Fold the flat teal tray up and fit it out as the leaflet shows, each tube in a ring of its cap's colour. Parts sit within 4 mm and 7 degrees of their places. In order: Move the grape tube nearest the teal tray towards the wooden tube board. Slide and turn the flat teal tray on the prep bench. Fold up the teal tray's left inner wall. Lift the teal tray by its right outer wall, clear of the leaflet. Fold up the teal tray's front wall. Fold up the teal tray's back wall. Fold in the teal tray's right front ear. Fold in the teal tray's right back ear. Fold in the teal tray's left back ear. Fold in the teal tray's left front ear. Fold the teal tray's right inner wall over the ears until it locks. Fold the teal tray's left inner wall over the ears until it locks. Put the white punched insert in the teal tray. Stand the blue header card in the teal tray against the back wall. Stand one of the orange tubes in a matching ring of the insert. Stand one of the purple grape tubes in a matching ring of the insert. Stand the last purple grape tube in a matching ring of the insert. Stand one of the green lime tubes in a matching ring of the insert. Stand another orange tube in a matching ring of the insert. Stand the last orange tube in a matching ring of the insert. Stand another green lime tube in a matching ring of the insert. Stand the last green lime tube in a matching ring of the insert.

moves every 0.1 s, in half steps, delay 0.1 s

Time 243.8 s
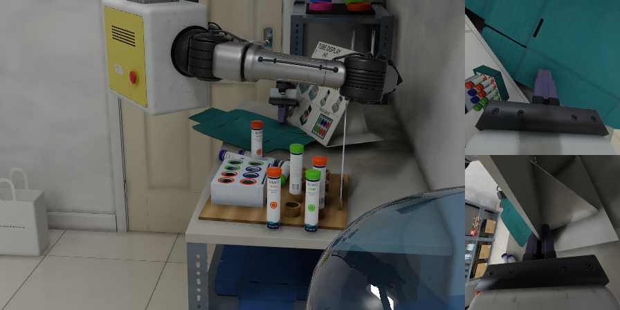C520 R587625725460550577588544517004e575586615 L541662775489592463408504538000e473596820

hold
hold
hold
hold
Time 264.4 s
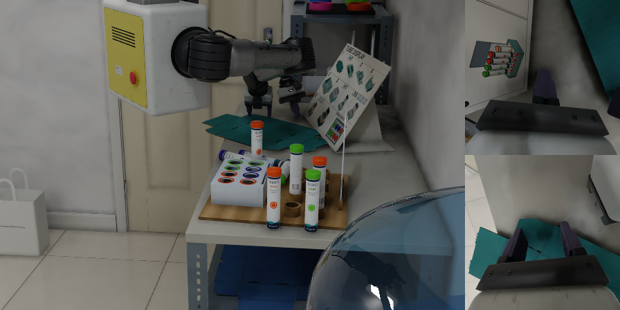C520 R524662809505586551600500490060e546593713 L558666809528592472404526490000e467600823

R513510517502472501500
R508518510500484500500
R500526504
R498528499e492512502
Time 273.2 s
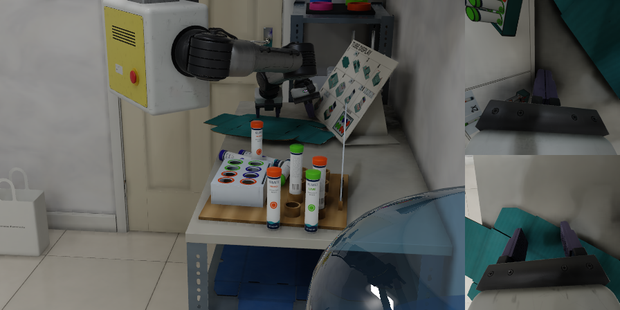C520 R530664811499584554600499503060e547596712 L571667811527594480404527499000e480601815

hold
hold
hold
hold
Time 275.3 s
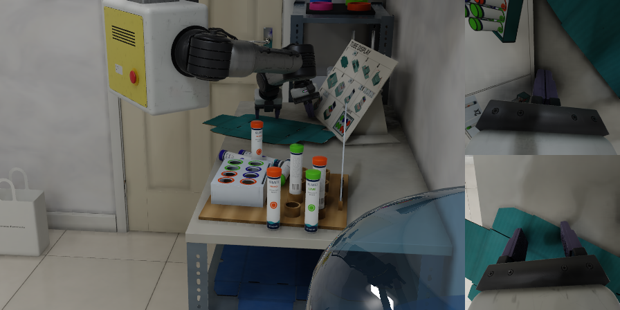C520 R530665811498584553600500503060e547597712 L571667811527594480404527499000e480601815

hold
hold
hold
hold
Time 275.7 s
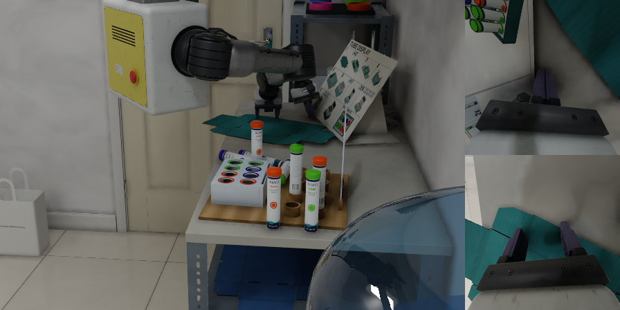C520 R530665811498584553600500503060e547597712 L571667812527594480404527499000e480601815

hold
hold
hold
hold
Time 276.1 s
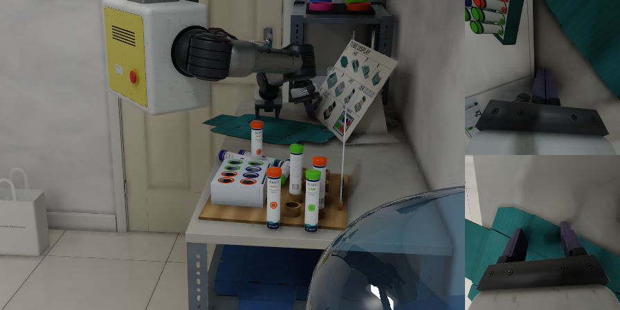C520 R530665811498584553600500503060e547597712 L571667811527594480404527499000e480601815

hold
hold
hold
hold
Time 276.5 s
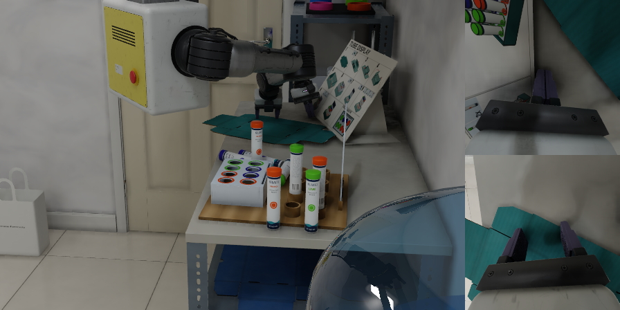C520 R530665811498584553600500503060e547597712 L571667811527594480404527499000e480601815

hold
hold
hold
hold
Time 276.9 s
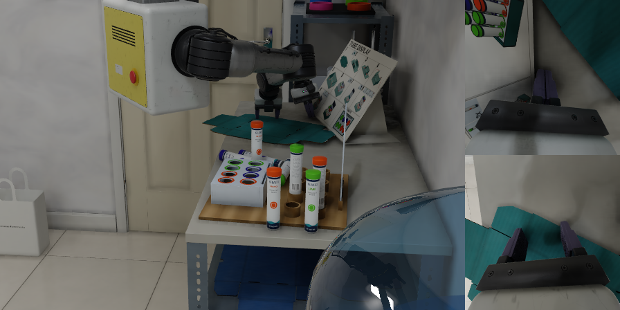C520 R530665811498584553600500503060e547597712 L571667811527594480404527499000e480601815

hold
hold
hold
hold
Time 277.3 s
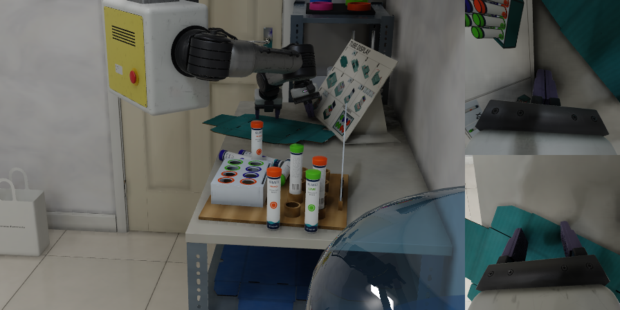C520 R530665811498585553600500503060e547597712 L571667811527594480404527499000e480601815

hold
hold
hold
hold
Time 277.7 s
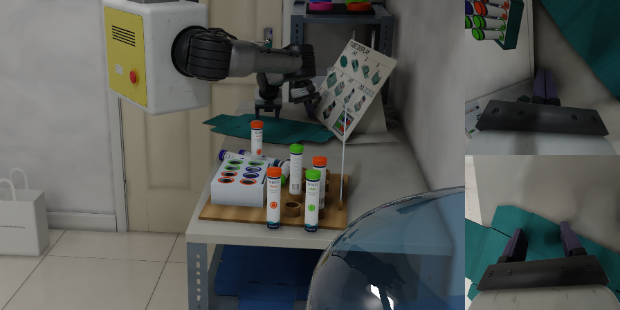C520 R530665811498585553600500503060e547597712 L571667811527594480404527499000e480601815

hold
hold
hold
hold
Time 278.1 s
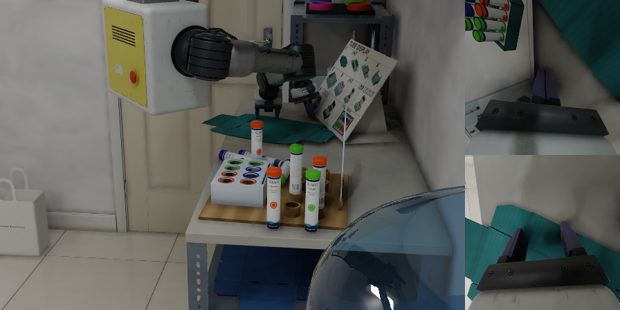C520 R530665811498584553600500503060e547597712 L571667811527594480404527499000e480601815

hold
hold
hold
R500514500
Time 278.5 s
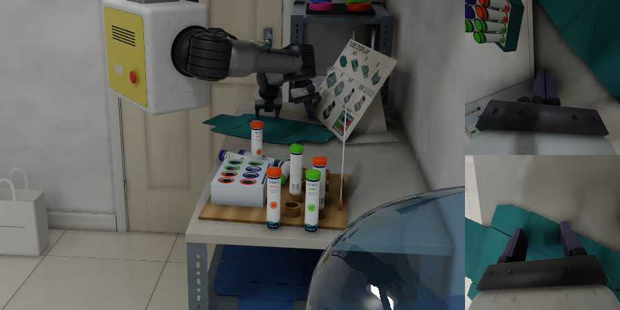C520 R530665811498584553600500503060e547597712 L571667811527594480404527499000e480601815

R499524497 L500500500501498498500
R498532496 L502494501500492496500
R496538495 L502488501499488494500
R496540495 L506490501500490493500
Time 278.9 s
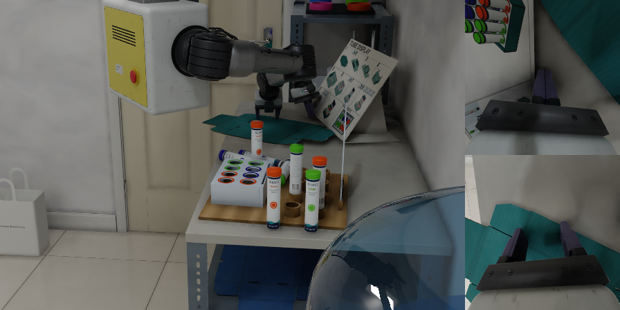C520 R530666811498584554600500503059e547598711 L571666812529594481404529495000e478601816

L512494500503496495500
R494540494 L516496501507500497500
L522494502508502495500
L525494501509504494500
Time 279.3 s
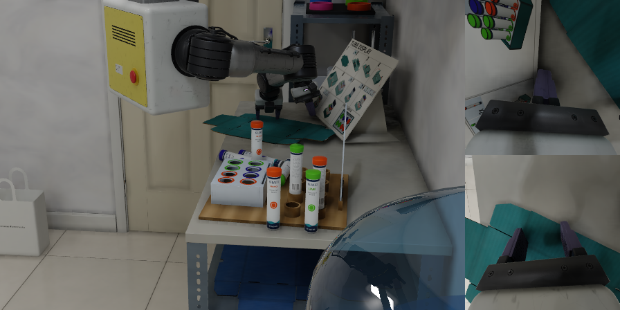C520 R530666811498584554600500503059e548598711 L572666812531594484405531493000e480600815

L529494502510504492500
L532492501510504492500
L533492499510504492500
L534492498508506491500
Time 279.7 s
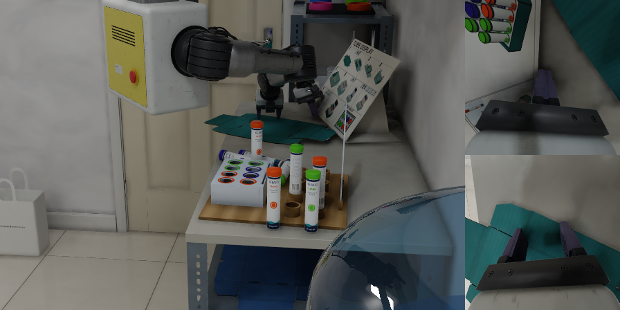C520 R531666811499584555600500503059e548598711 L575666813533594489405532497000e482600813

L535492496508506491500
L538492495509506489500
L538492495509506489500
L536492494509506489500
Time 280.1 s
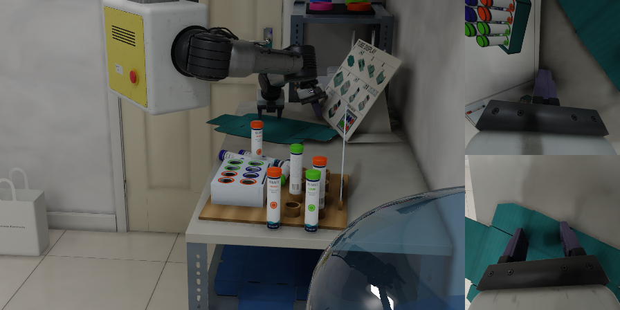C520 R532666811499584555600499502057e548598711 L579666814534594494406535501000e485601811

L537492493509508489500
L539490494509508489500
L540490492509508489500
L540490492509508489500
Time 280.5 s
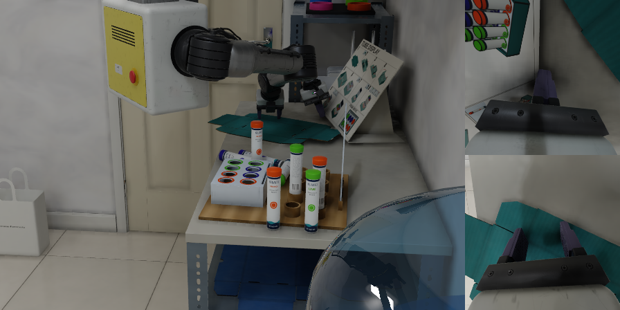C520 R532666811500584555600499502058e548598711 L582667814536593498407536505000e488601808

L541488490507508488500
L543488491507508488500
L544488490507508488500
L544488490507508488500
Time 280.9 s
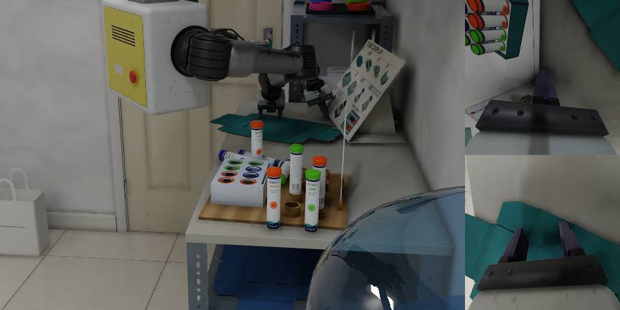C520 R533665811500584555600498502056e548598711 L586667814538592502408538509000e490601805

L542488489509508489500
L538488488
L532488489505506489500
hold
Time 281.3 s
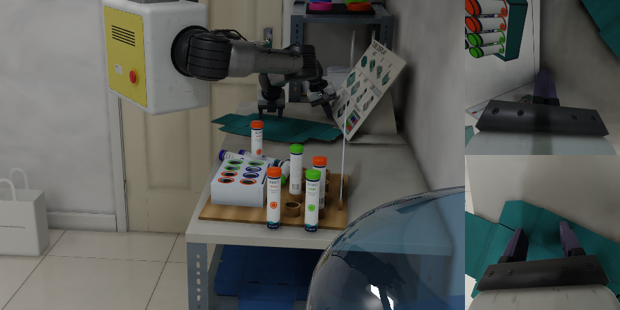C520 R533665811500584555600498502058e548598711 L589666814540591505409539513000e492601803

hold
hold
hold
hold
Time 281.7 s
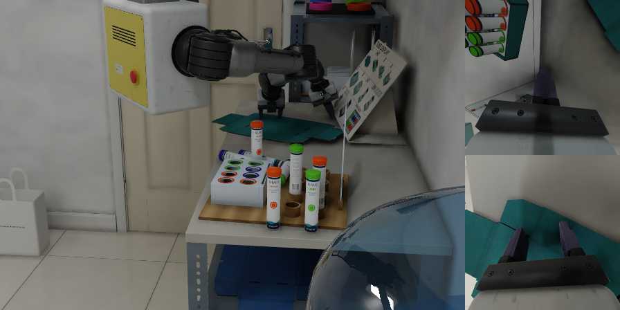C520 R533665811500584555600499502057e548598711 L590666813542591504410541514000e492601803

hold
hold
hold
hold
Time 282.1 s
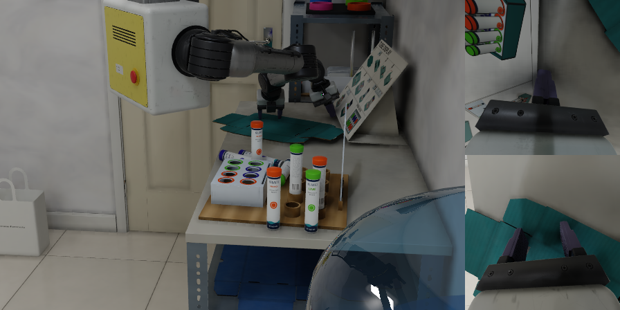C520 R532665811500584555600499502058e548598711 L591666813543590505410542514000e493601802

hold
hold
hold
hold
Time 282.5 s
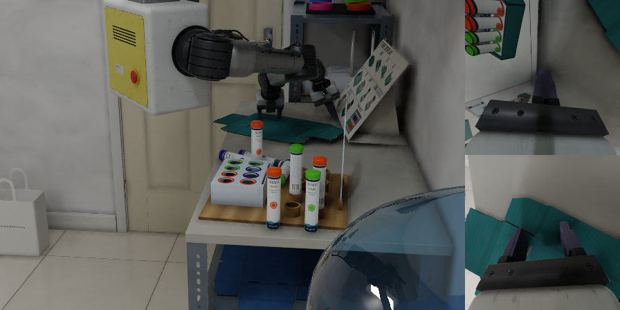C520 R532666811500584555600499502058e548598711 L591665813543590505411542515000e493601802

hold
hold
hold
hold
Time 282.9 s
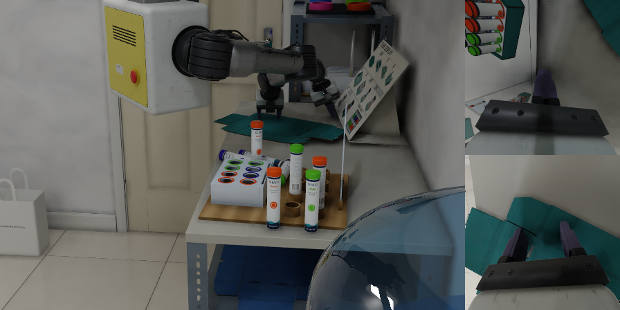C520 R531666811499584554600500502058e548598711 L592665813544590505411543515000e493601802

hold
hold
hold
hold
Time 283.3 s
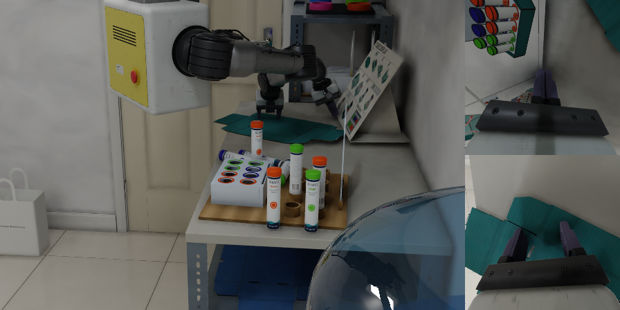C520 R531666811499584554600500502058e548598711 L592664813544589505411543515000e493601802

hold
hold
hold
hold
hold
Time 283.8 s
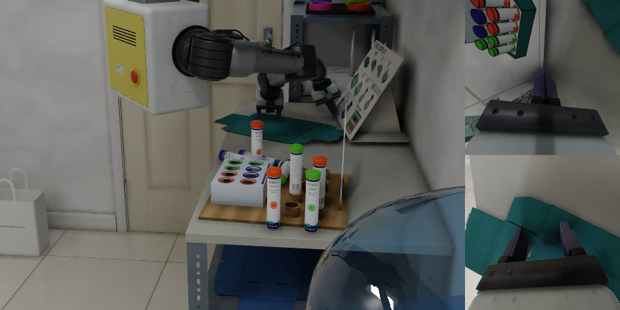C520 R531666811499584554600500502058e548598711 L592665813544589505411543515000e493601802

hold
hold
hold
L494506494499500502500
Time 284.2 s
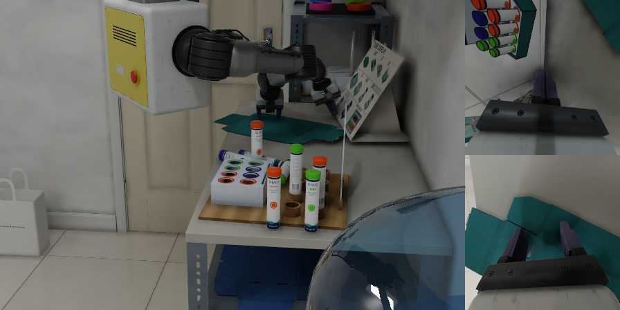C520 R531666811499584554600500503059e548598711 L592664813544589505411543515000e493601802

hold
hold
hold
hold
hold
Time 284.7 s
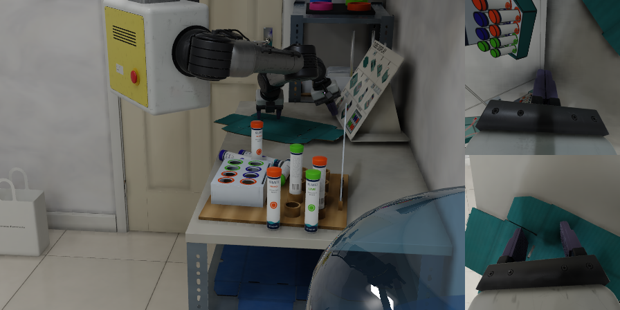C520 R531666811499584554600500503059e548598711 L592664813544590505411543515000e493601802

hold
hold
hold
hold
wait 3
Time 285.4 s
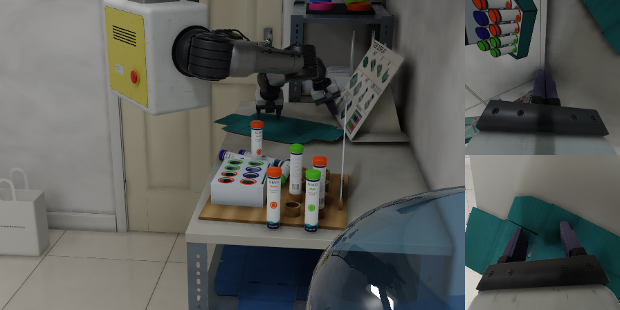C520 R531666811499584554600500503059e548598711 L592664813544590505411543515000e493601802

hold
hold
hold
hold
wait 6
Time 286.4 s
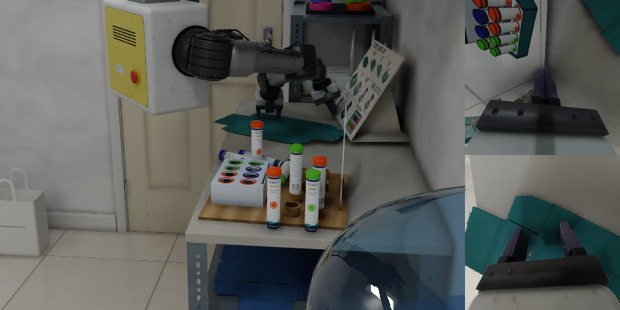C520 R531666811499584554600500503059e548598711 L592664813544590505411543515000e493601802

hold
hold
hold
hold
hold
